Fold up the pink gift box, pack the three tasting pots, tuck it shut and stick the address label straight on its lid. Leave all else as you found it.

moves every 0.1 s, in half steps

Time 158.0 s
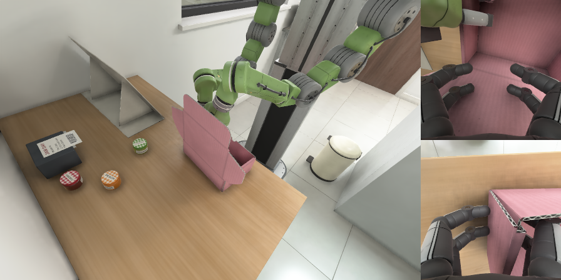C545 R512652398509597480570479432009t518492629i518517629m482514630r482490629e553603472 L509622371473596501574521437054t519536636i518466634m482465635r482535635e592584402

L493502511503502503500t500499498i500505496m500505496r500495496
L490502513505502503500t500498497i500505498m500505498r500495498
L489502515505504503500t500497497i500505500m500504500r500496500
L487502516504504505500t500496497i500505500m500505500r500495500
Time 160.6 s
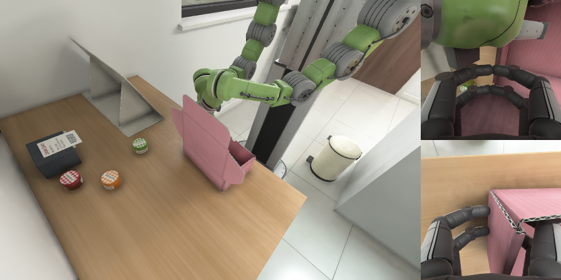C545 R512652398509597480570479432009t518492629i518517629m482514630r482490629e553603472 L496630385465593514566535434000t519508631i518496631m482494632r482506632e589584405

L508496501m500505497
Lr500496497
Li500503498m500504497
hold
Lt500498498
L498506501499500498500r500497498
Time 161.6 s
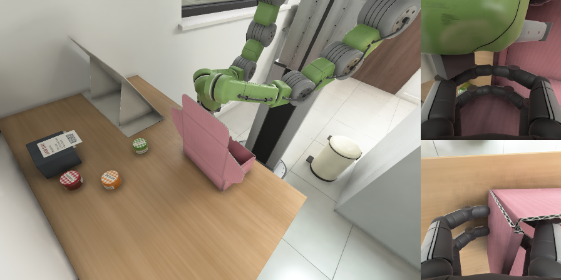C545 R512652398509597480570479432009t518492629i518517629m482514630r482490630e553603472 L496634385467593514566533433000t519507629i518495630m482494631r482506631e588584405

L507528499t500493495i500514490m500514489r500486489
Rr500503498 L507534499t500487491i500523481m500524479r500476479
L509542498t500485489i500527477m500527474r500473474
L508542501t500486490i500526479m500526475r500474475
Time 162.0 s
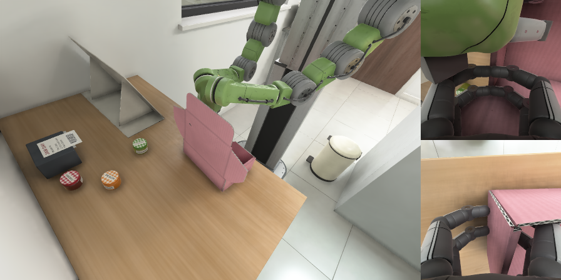C545 R512652398509597480570479432009t518492629i518517629m482514630r482490630e552603472 L496635385466593514566534433000t519505626i518494627m482494629r482505630e588584404

Lt500487492i500526482m500525477r500475477
Rm500498499 Lt500486492
Lt499486493i500527483m500526477r500474477
Li500528483
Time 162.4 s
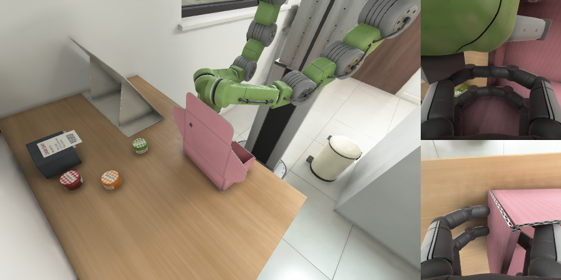C545 R512652398509597480570479432009t518492629i518517628m482514630r482490630e552603472 L496636384466593514566534433000t519505624i518494626m482495629r482505629e588584404

Rt500506496i500492496m500490494r500511493 L507528505t500485493m500527478r500473477
Rt500512491i500482489m500480487r500521485 L501516504
Rt500517487i500477484m500475481r500527478 L500498506i500528482m500528477
L501474504t500485491
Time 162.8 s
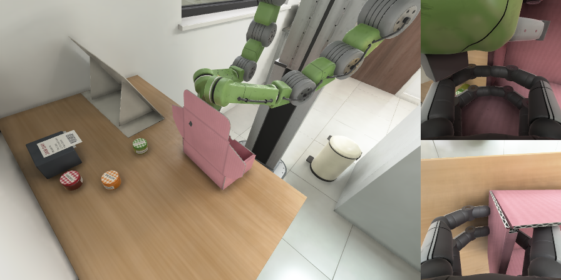C545 R512652399509598480570479431006t518493628i518514627m482512628r482491629e552603472 L496635385467593514566533433000t519505628i518495628m482495629r482505629e587583404

Ri500479486m500475482 L519454492t500488492i500523483m500523481r500476481
Ri500480487 L542440472t500495496i500511492m500511491r500488491
L570446459496504498500t500504501i500496500m500497500r500502500
L590452449492510494500t500513503i500486501m500486501r500513501
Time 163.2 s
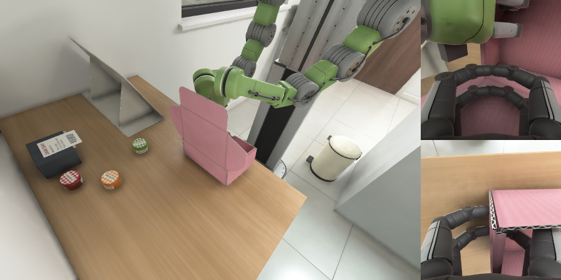C545 R512652398509598480570479432005t518493629i518513627m482513629r482492630e553603472 L503625380467594513565532432000t519507629i518495629m482494629r482506629e592585403

L603466448489516491500t500517502i500481501m500482502r500518501
L610482448487522488500t500519501i500478501m500479501r500521501
R505500493501498504500 L613492451484524485500t500517504i500480505m500480505r500520505
R510500484502496509500 L614492452483524483500t500514507i500483508m500484508r500517508
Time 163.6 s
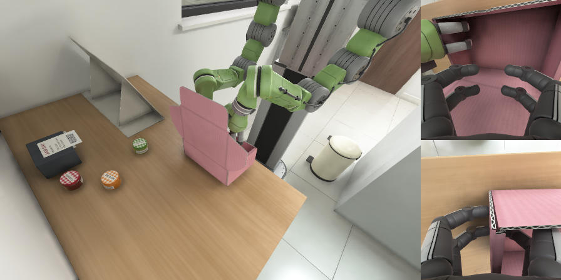C545 R512652398508598480570480432005t518492629i518513627m482513629r482492630e553603471 L526620369475597508557521421041t519529632i518472632m482472632r482527632e603588402

R515502477502492511500 L614492452483524483500
R516504473503492513500 L614494452483524483500
R512504480503494510500 L614494452484524485500
R507504489t500517487i500480489r500525477 L612496452484524485500
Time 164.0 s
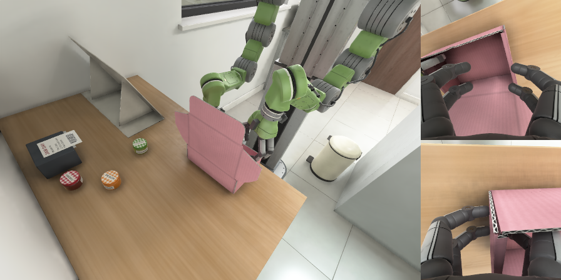C545 R515652393501599484575488435005t518492628i518514627m482513629r482492630e553602468 L550619359486599499544505410059t519537638i518462638m482462639r482538638e614588404

L594496459485520486500
R501504502 L569496473490516488500t500501500
L541498483493510492500
L518500493
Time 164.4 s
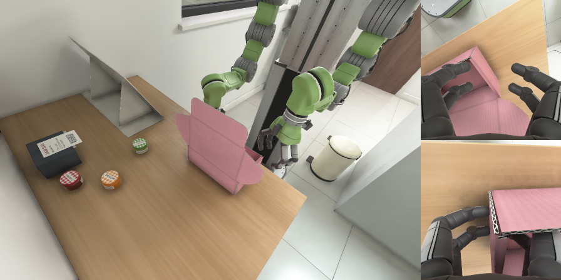C545 R515652392501599484575489435005t518492629i518514627m482513629r482492630e553602468 L565618352492599493533496406060t519538638i518462638m482462639r482538638e621587406

hold
hold
hold
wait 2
L500500503
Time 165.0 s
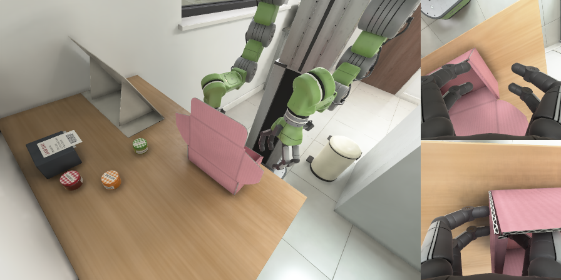C545 R515652392501599484575489435005t518492629i518514627m482513629r482492630e553602468 L566618351493599492532495406060t519538638i518462638m482462639r482538638e621587406

hold
Rt501517486i500481490r500525476
hold
hold
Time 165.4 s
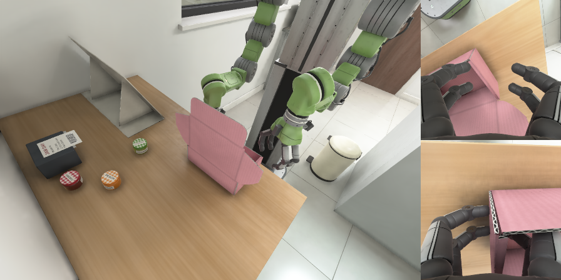C545 R515652392501599484575489435005t519493628i518514627m482513629r482492630e553602468 L566618352493599492532495406060t519538638i518462638m482462639r482538638e621587406

R501504502502502506500
R502506499506504510500t499513490i500485493m500480487r500521482
R503506497506504510500t500505497i500494498m500492496r500508495
R503506497504504507500t500499500i500500501m500500501r500499500
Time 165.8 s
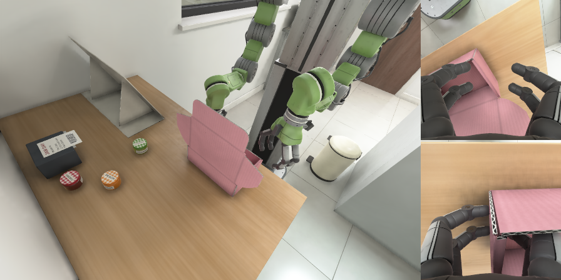C545 R515652392497599487575494434005t519492628i518514627m482513629r482492630e553602467 L566618352493599492532495406060t519538638i518462638m482462639r482538638e621587406

R505506496t500499500i500501500m500501500
R506506498m500500501
R504500499500500500500t500499500i500501500m500501500
R503492500t500498500i500502500m500502500r500498500 L501498502
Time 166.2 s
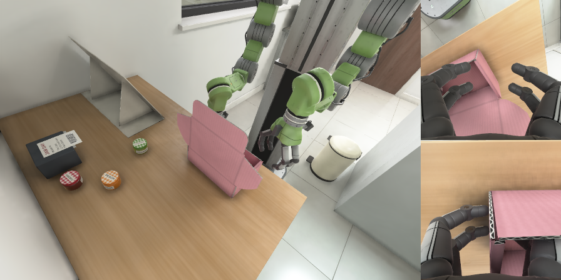C545 R515653391494599489574497433008t519491628i518515627m482514630r482490630e554602466 L566619352493599492532495406060t519538638i518462638m482462639r482538638e621587406

R503474500501500502500t500489502i500510502m500510500r500487500
R503454500503500503500t500495501i500505502m500504500r500491500
R503428500503500503500t500492501i500509502m500507500r500491500
R503410500503498503500t500497501i500504502m500502501r500498501
